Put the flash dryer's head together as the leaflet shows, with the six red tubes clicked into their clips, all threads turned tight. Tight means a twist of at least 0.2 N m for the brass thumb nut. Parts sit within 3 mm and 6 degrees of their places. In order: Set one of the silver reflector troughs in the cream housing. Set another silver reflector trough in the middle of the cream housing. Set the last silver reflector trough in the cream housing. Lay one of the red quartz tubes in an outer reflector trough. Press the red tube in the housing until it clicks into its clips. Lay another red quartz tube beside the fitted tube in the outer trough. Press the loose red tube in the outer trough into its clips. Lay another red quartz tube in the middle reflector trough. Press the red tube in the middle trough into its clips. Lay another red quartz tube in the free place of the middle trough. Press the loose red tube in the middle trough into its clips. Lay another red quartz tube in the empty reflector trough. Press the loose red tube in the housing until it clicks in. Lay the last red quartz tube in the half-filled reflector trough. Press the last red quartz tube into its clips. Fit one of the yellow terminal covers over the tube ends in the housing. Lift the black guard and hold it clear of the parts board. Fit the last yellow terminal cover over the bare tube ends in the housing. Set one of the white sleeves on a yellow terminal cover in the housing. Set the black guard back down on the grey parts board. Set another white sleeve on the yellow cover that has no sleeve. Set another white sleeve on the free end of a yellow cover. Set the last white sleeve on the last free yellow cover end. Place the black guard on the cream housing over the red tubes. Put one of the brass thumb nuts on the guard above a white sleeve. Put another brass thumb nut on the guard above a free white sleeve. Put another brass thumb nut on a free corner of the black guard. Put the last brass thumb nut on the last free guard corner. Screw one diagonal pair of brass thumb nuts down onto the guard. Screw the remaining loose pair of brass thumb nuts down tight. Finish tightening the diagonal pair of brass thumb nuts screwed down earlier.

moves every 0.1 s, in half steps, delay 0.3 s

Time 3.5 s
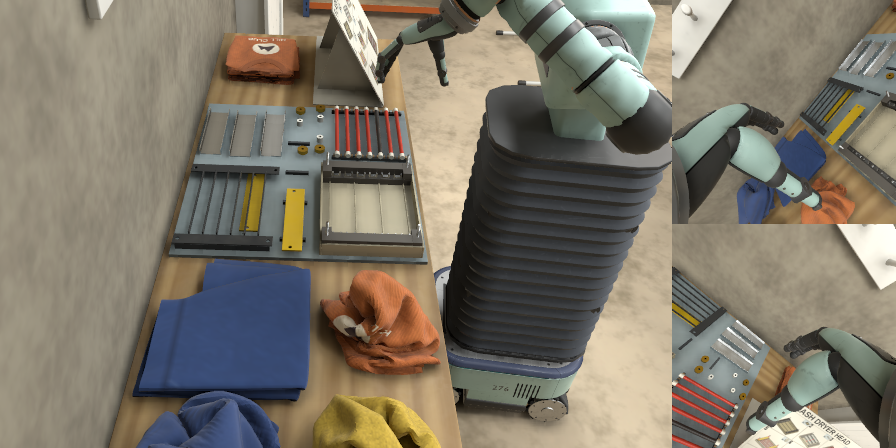C542 R522629594500600499401500513081t513490603i518589604m503590605e585580660 L533630482500600500599500487081t513510603i518411604m503410605e610622446

B521563519
B519559518
B518554516
B516548514
B514541512
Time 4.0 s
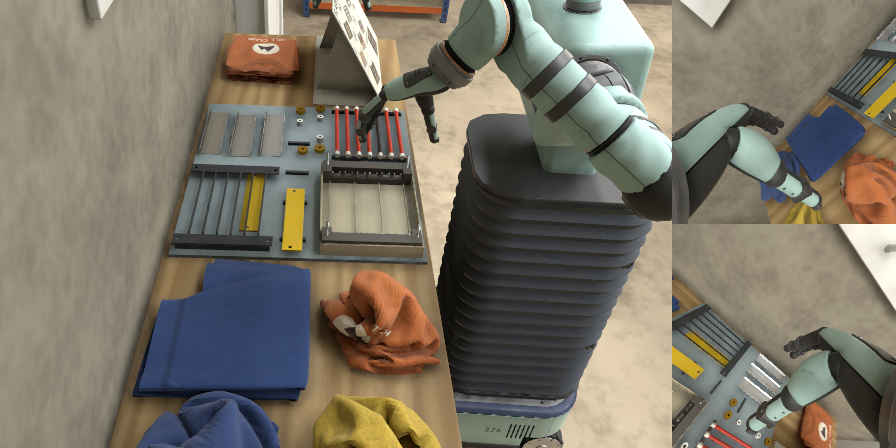C542 R505629551500600500400500505081t513490603i518589604m503590605e563580622 L525630440500600500600500494081t513510603i518411604m503410605e604622411

B512533510
B509525508
B506516505
B502507502
hold
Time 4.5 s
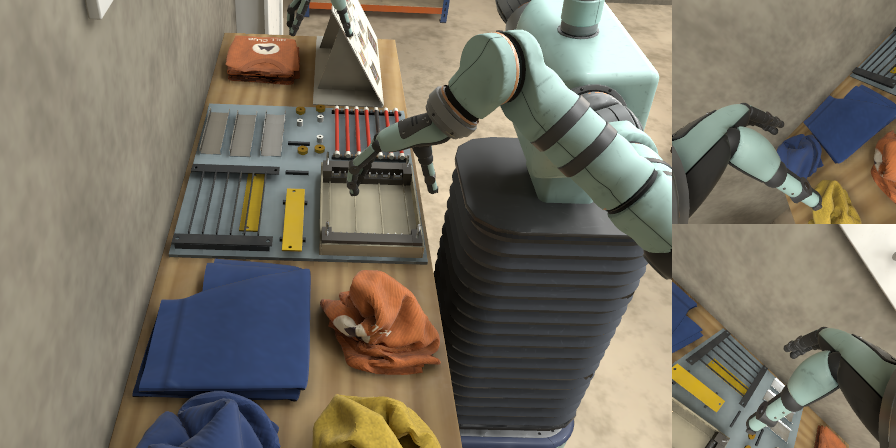C542 R496629523500600500400500501081t513490603i518589604m503590605e550580595 L521630413500600500600500499081t513510603i518411604m503410605e602622385

hold
hold
hold
hold
hold
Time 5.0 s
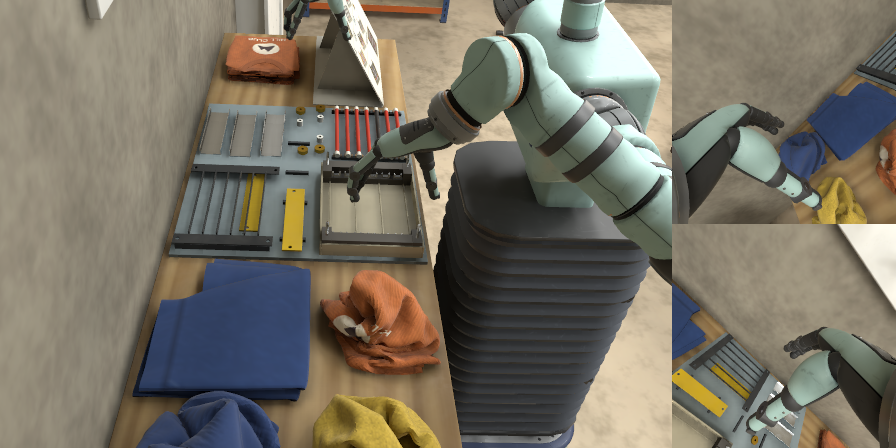C542 R496629521500600499400500500081t513490603i518589604m503590605e548580590 L521629411500600500600500500081t513510603i518411604m503410605e601622381

L502498507500502500500
L499502516499506499500
L497510521499510499500e490498502
L491518524500512497500e486502501
L487524529498516496500e483500501
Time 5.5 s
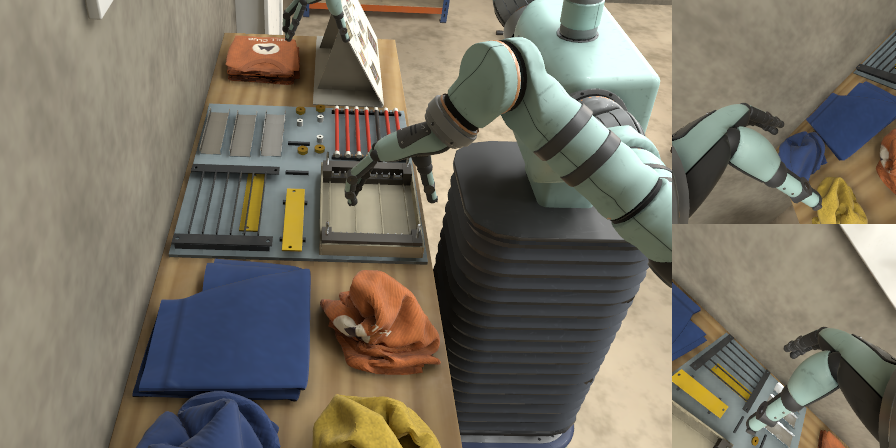C542 R496629519500600500400500500081t513490603i518589604m503590605e548580590 L520630410500600500600500498081t513510603i518411604m503410605e601622381

L486528533497520494500e482494502
L486532536498522496500e483492503
L489534539498524496500e483492503
L490536540497526497500e480494504
L490538537497526497500e482490505
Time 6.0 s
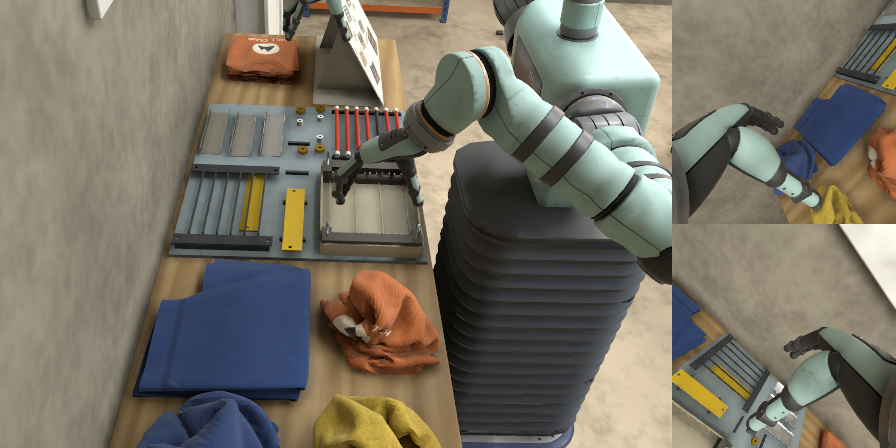C542 R495629519500600500400500500081t513490603i518589604m503590605e548580590 L516638419505600498598495482081t513510603i518411604m503410605e597620382

L491540533498526496500e485486505
L495540528498524496500e487486505
L499540524499522499500e493486504
L502540518500520500500e496488504
L503538514500520500500e497488503
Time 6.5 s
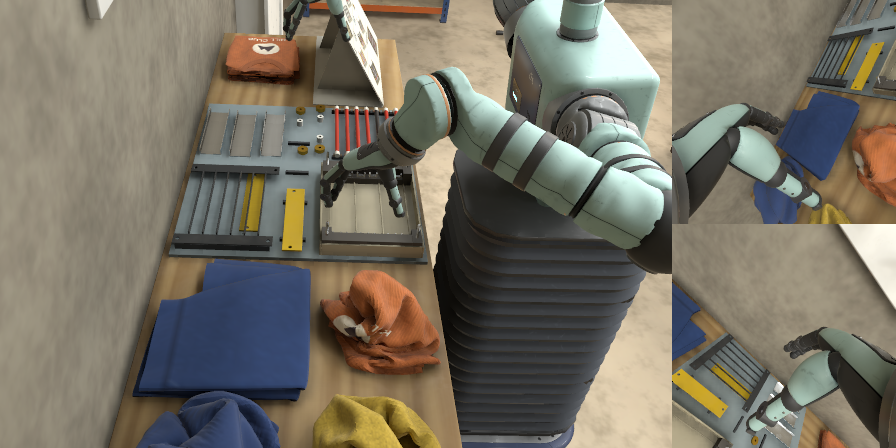C542 R496629520500600500400500500081t513490603i518589604m503590605e548580590 L513648427507600494591491461081t513510603i518411604m503410605e593618383

L506536511501518501500e500490503
L507532507504514501500e506490503
L509530503504512501500e506492503
L510526501503510503500
L510524501504508504500
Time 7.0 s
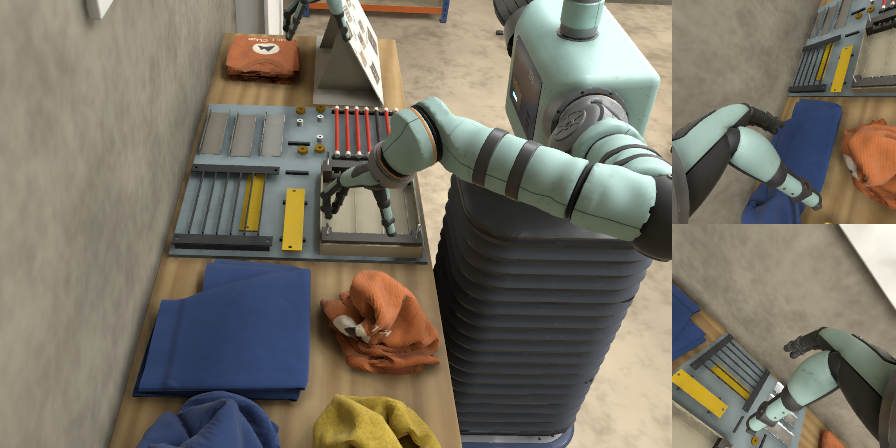C542 R496629520500600500400500500081t513490603i518589604m503590605e548580590 L513660431506600493583491444081t513510603i518411604m503410605e593614384

L510520501504506504500
L510516501504506504500
L509514503506504503500e506506497
L509510503504504504500e504510496
L506506503
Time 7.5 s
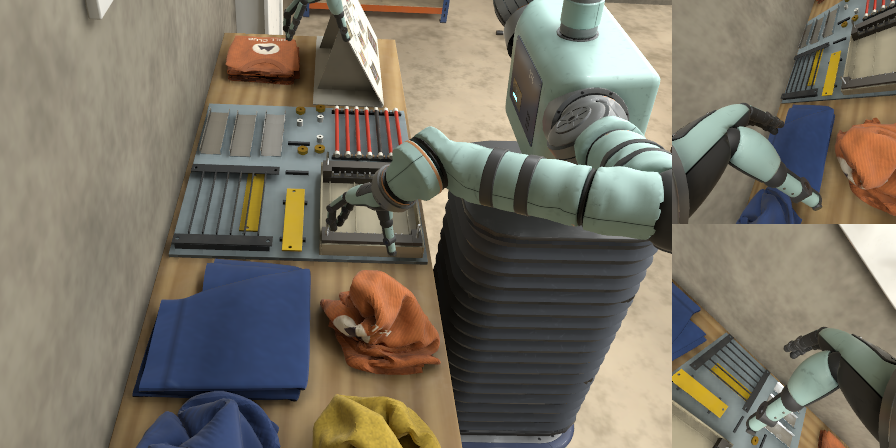C542 R496629520500600500400500500081t513490603i518589604m503590605e548580590 L515667431502600497578496438081t513510603i518411604m503410605e596611384

L506504503
L506502503501500499500
hold
hold
hold
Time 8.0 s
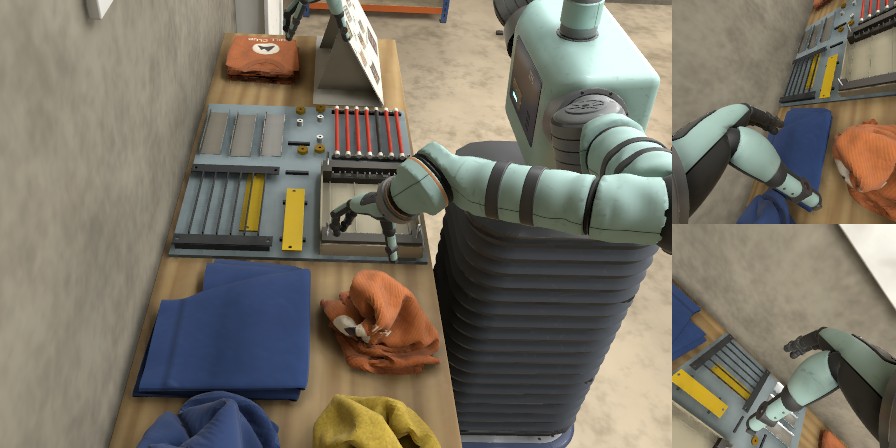C542 R496629520500600500400500500081t513490603i518589604m503590605e548580590 L516670431500600500576500436081t513510603i518411604m503410605e597612384

hold
L503494503
L504492504
hold
hold
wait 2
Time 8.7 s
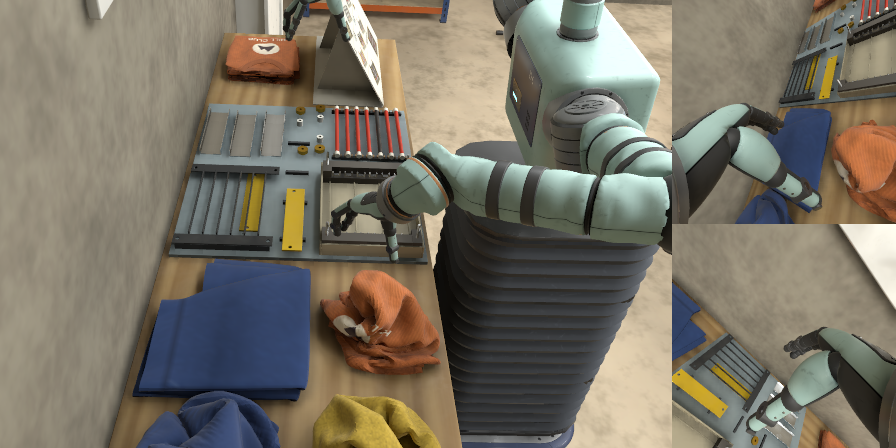C542 R496629520500600500400500500081t513490603i518589604m503590605e548580590 L517669431501600500577500436081t513510603i518411604m503410605e598612384

Ri501500500
Rm501500500
Ri502500500m502500500
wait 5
R504498501499500499500
R507506496490502493500
R509516487477508487500e489516509
R513526477462512479500e484524515
R519530465448518468500e477536522
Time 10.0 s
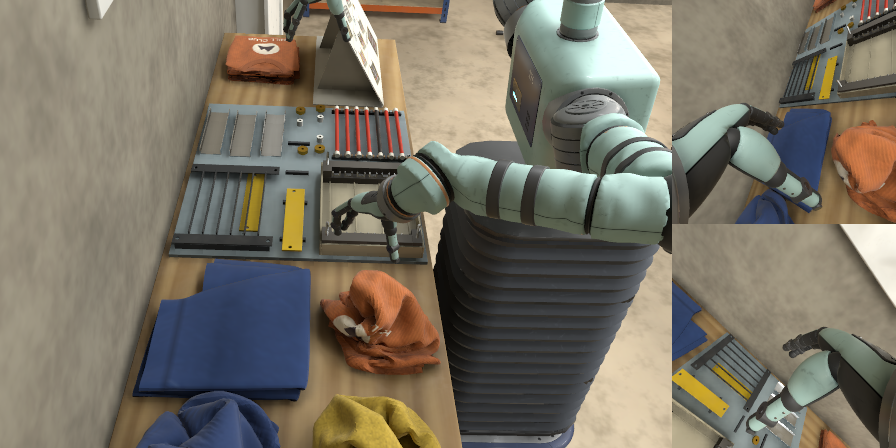C542 R496630519502600496400502501081t513490603i520589604m505590605e547581590 L517669431500600500577500436081t513510603i518411604m503410605e598612384

R522528455435528456500e473546526
R524520451424538443500e471556534
R521504451414548428500e473564541
R511486456406560416500e476572546
R489470471402570400500e479584552
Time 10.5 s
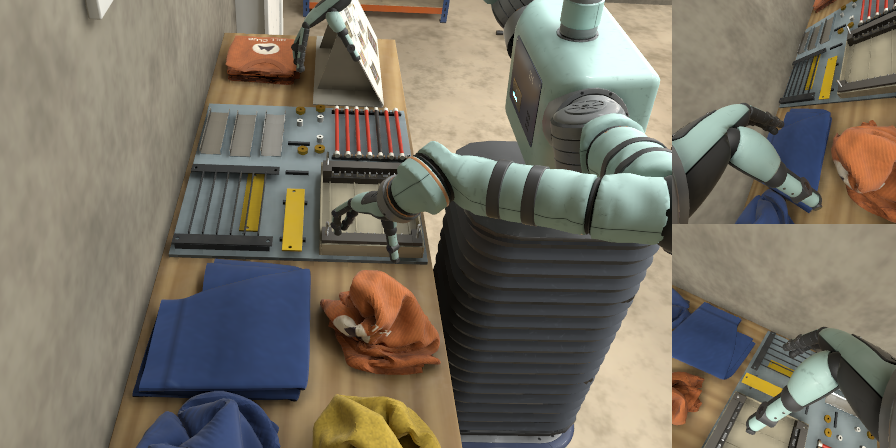C542 R501637508525584452407534511081t513490603i520589604m505590605e543588595 L517669431501600500577500436081t513510603i518411604m503410605e598612384

R463458493398578386500e486590556
R433456525396584374500e494596557
R405468561395588361500e505594559
R386492599396588354500e515592557
R377526632393588351500
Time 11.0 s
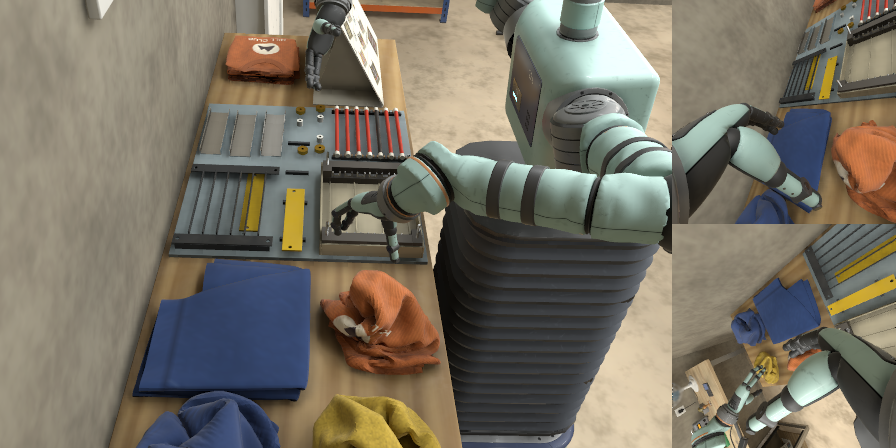C542 R496627498506489401477597488081t513490603i520589604m505590605e537607607 L517669431501600500577500436081t513510603i518411604m503410605e598612384

R385564658390588354500
R404602676390586360500
R433630681393586368500e547574549
R467648674398588381500e550560544
R499654663406588393500
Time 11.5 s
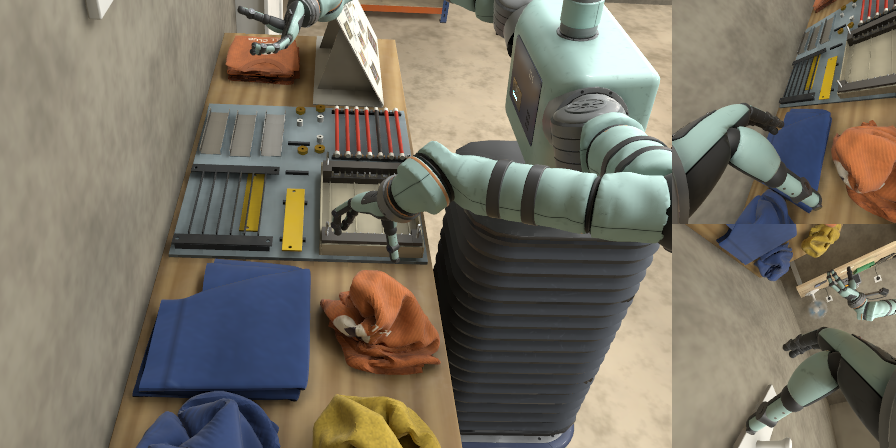C542 R462634533405487471527517405081t513490603i520589604m505590605e542631623 L517669431501600500577500436081t513510603i518411604m503410605e598612384

R526646645417584407500
R548634624429580420500
R559618604441574431500 L501498501
R561596584454566444500e535520519
R556574563467554456500e529518513
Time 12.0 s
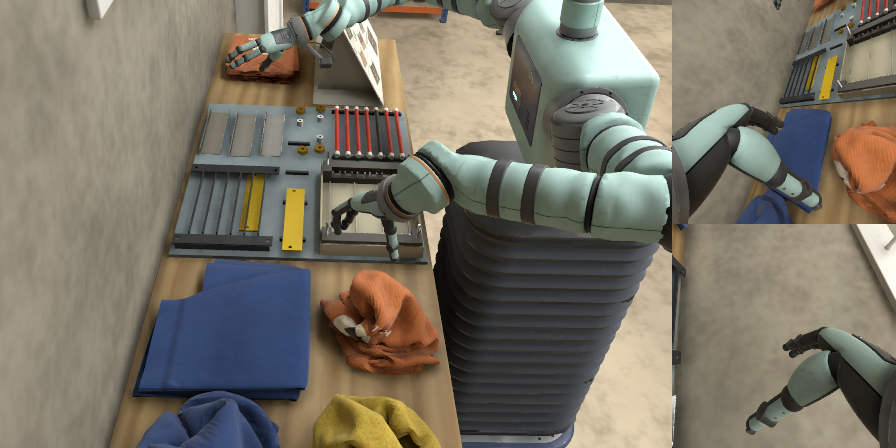C542 R460677577437577512433455441081t513490603i520589604m505590605e556646635 L517669431500600500577500436081t513510603i518411604m503410605e598612384

R547552544476540467500e522512509
R534530529485526478500
R519514515494514489500
hold
hold
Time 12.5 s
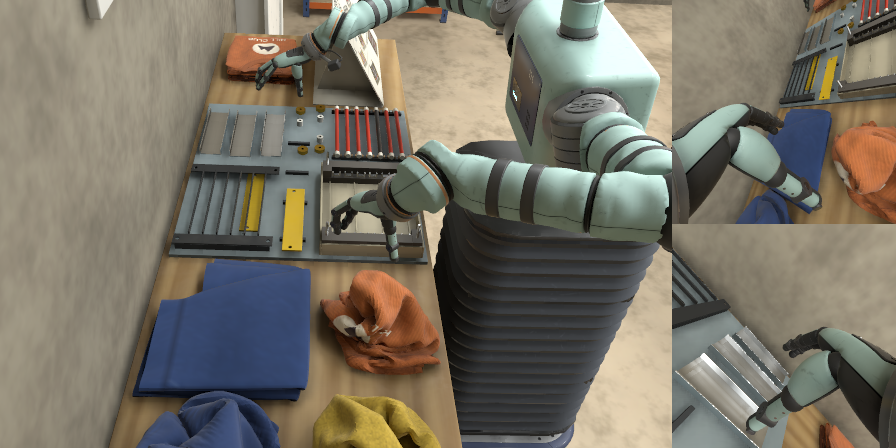C542 R475700595480598501402480497081t513490603i520589604m505590605e566651640 L516669432501600500577500436081t513510603i518411604m503410605e597612384

hold
hold
hold
R503496500
R503494500
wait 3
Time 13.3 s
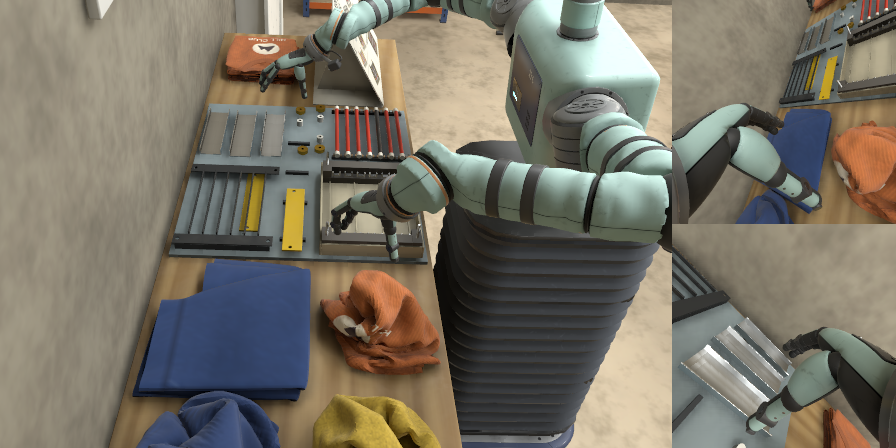C542 R477701596483599500401483501081t513490603i520589604m505590605e567651640 L516669432501600500577500436081t513510603i518411604m503410605e597612384

R503512500t500504501i500492501m500495500
R504528501t500510501i500487501m500489500
R501534501t500511501i500487500m500488500
R501534501t500513500i500489500m500488500
R503534500t500511500i500488500m500488500
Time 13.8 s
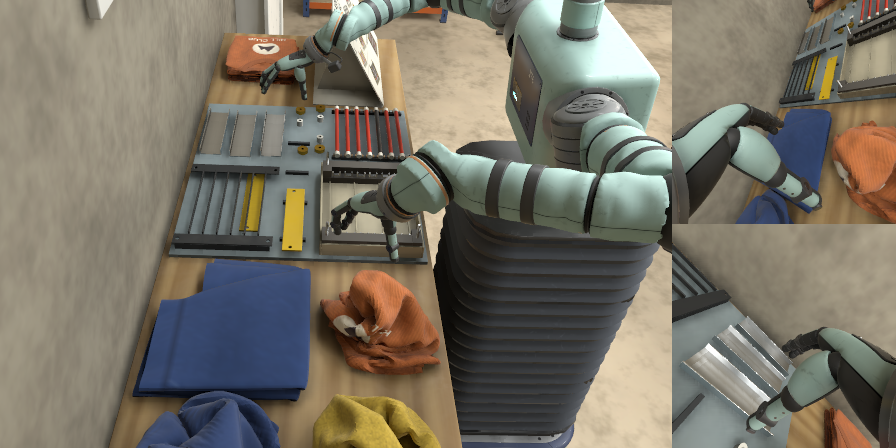C542 R477703596483599500401483501081t513492604i520584605m505587605e567651640 L516669432501600500577500436081t513510603i518411604m503410605e597612384

R503532500t500512500i500488500m500488500
R503532500t500512500i500488500m500488500
R503532500t500511500i500489500m500488500
R501532501t500510500i500495500m500492500
R501528501t500505500i500496500m500495500
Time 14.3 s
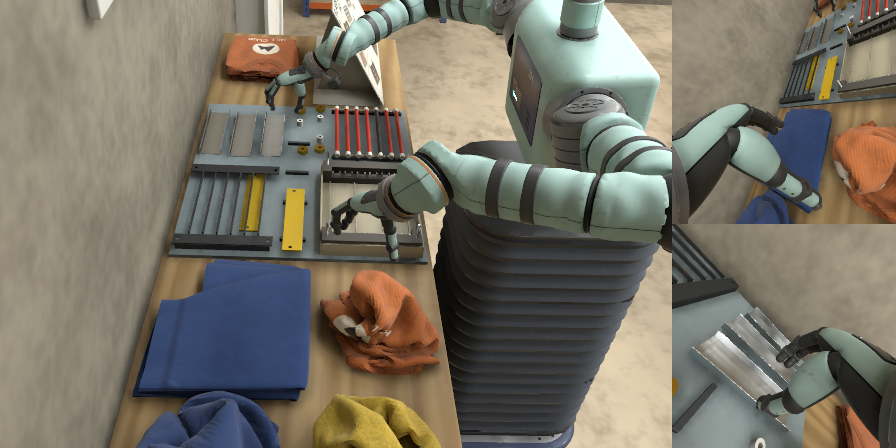C542 R477713596483599500401483501043t513510605i520564605m505567605e567657639 L516669432501600500577500436081t513510603i518411604m503410605e597612384

R503516500t500504500m500496500
Rt500502499m500498499
Rt501510497i499494498m500494498
Rt500502500i500499500m500499500
Rt500507499i500497499m500497499
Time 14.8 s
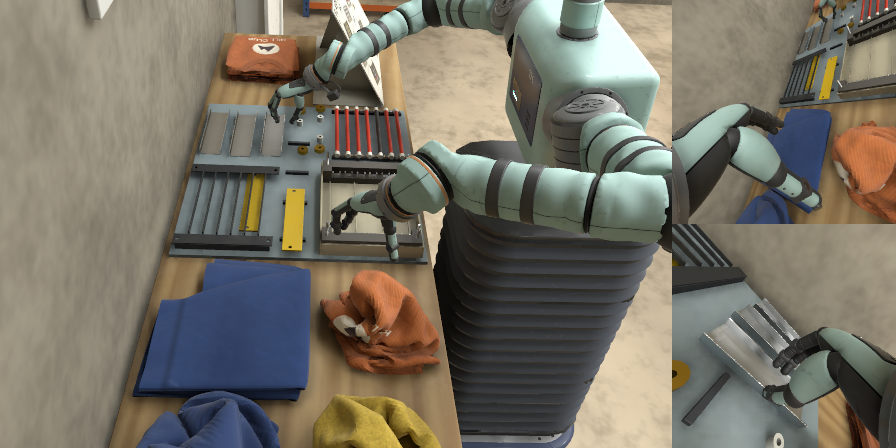C542 R477720596483599500401483501022t513521605i520555605m505556605e567662637 L516669432501600500577500436081t513510603i518411604m503410605e597612384

Rt501511497i500496499m500495498
Rt500497501i500502501m500502501
Ri500504501
hold
hold
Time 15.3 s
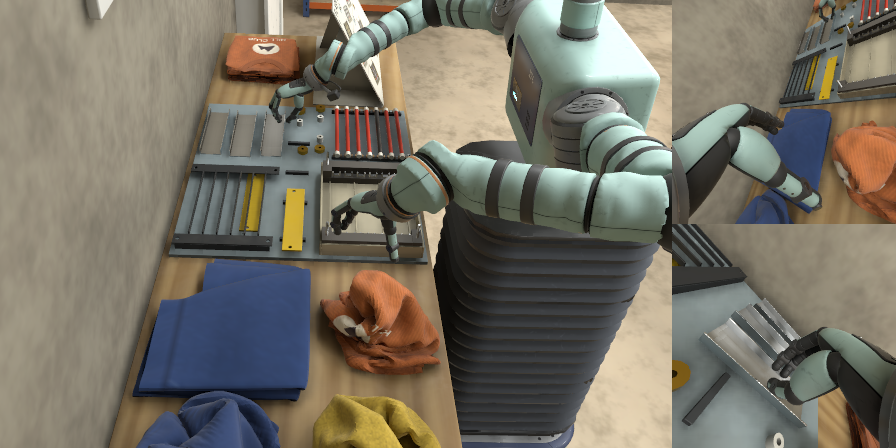C542 R477720596483599500401483501006t514532602i520550604m505551603e567662637 L516669432501600500577500436081t513510603i518411604m503410605e597612384

hold
R500516500
R499534501
R499536501499500501500
R501528501
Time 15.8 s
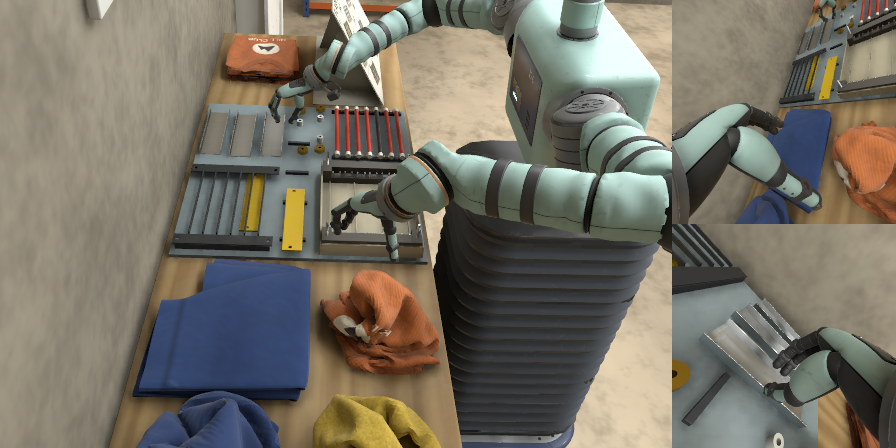C542 R477720596483598500402483501019t513523605i520555605m505555605e567662637 L516669432501600500577500436081t513510603i518411604m503410605e597612384

R503514500
hold
hold
Rt500504500i500497500m500497500
Rt500506500i500495500m500495500
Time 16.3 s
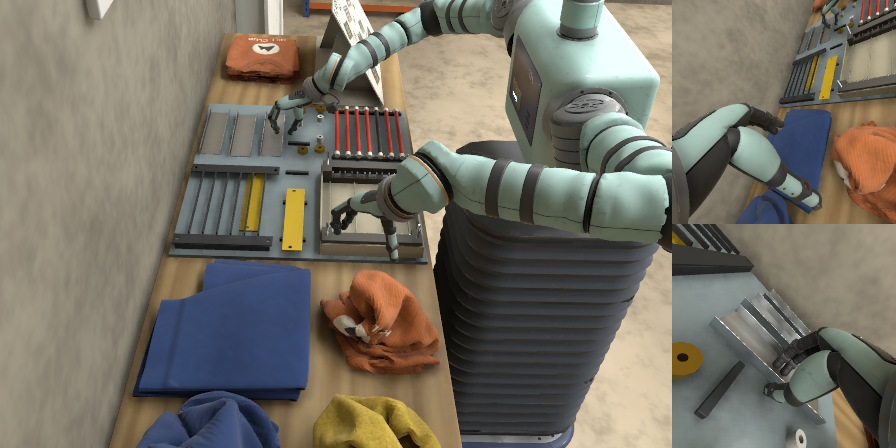C542 R476728596482598500402482501019t513523605i520555605m505555605e567667635 L516669432501600500577500436081t513510603i518411604m503410605e597612384

Rm500495500
Rt500505500i500495500m500494500
Rt500505500i500495500m500494500
Rt500505500i500495500m500494500
Rt500505500i500494500m500494500
Ri500496500m500499499
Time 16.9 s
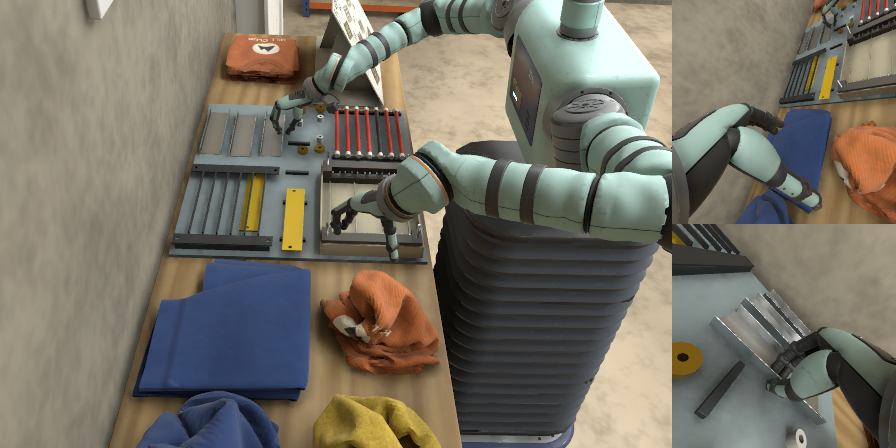C542 R476728596482598500402482501007t513530605i520549605m505549606e567667635 L516669432501600500577500436081t513510603i518411604m503410605e597612384

Rt501514494i499494497m499494496
Rt503526486i497489494m499488492
Rt505534478i496484490m498483489
Rt505531480i496484491
Ri496483491
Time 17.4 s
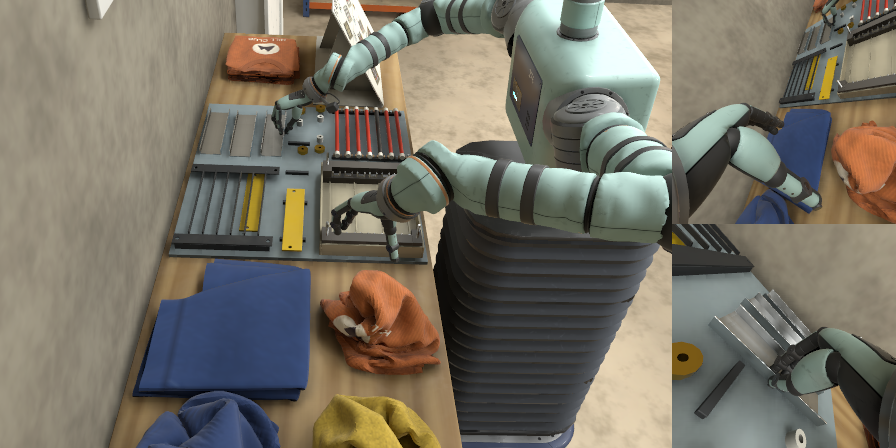C542 R477728596482598500402482501000t513535604i520544605m505545605e567667635 L516669432501600500577500436081t513510603i518411604m503410605e597612384

Ri496482491
Rt504530482
R501490499
R503464497
R508438488
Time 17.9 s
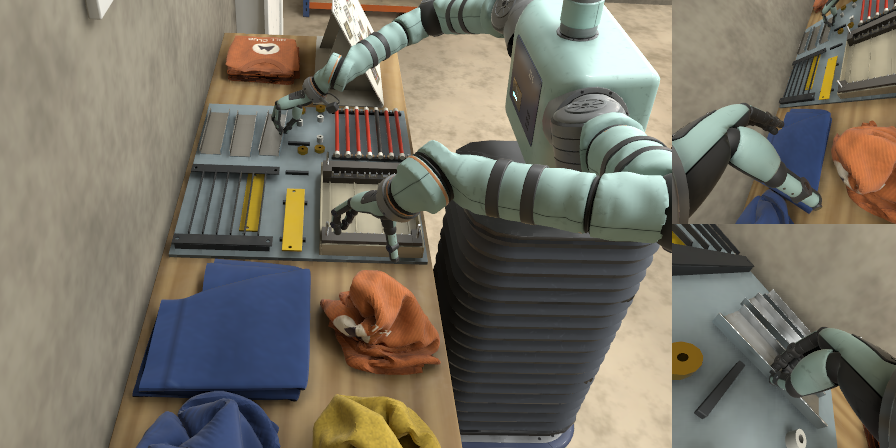C542 R477728596482598500402482501000t514536603i521545605m506544605e567667635 L516669432501600500577500436081t513510603i518411604m503410605e597612384

R524436460501498499500
R540448433500498497500e490486502
R549462418500498497500e486500492
R552472412501498496500
R553476410500496494500
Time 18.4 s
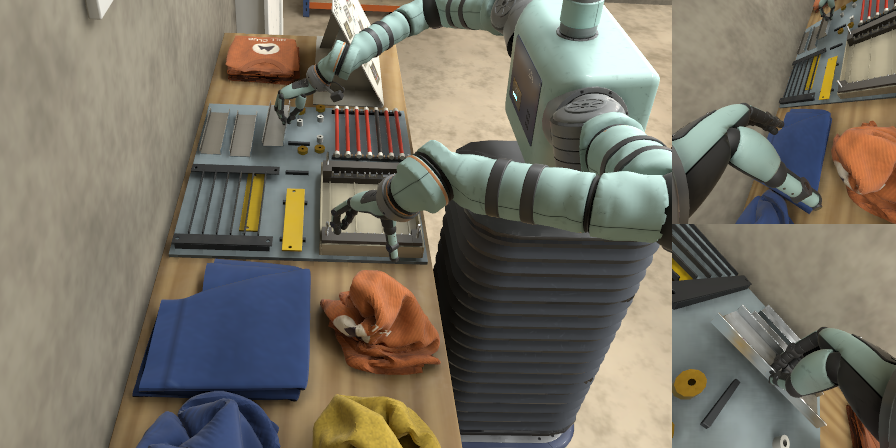C542 R480717590483599500401483500000t514536603i521544605m506544605e567663637 L516669432501600500577500436081t513510603i518411604m503410605e597612384

R553478410
R552476412500498497500
R552474412501498496500
R553476410500498494500e457528449
R553476410500496494500e454526441
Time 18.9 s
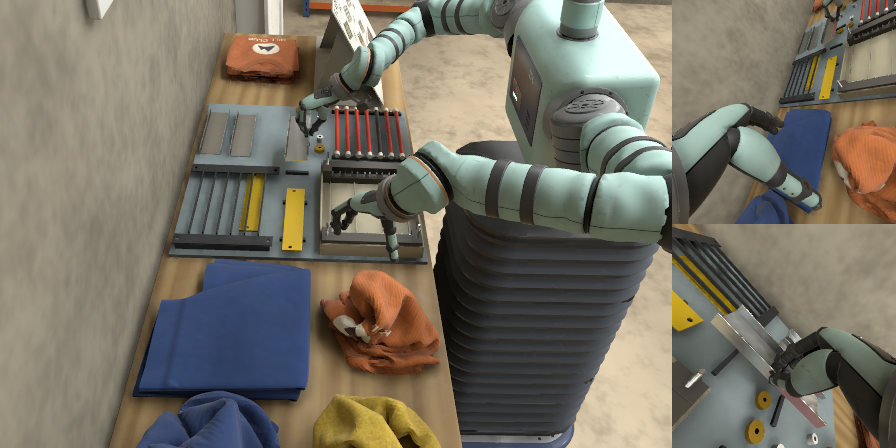C542 R494710566486599500401486498000t514536603i521544605m506544605e562667633 L516669432501600500577500436081t513510603i518411604m503410605e597612384

R552476412e454530432
R551476413500498497500
R552480412500498494500
R551490416500496494500
R542528435
